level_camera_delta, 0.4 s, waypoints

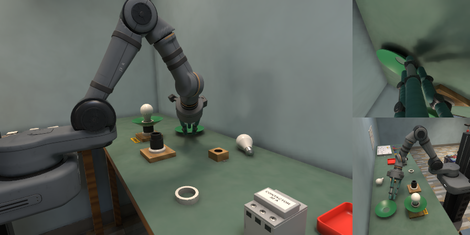R 46 241 844, 2 71 71, -3 71 -71, 26. Camera 281, -1 21 98, 100 6 0

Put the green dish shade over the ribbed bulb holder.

R501517518500500500500
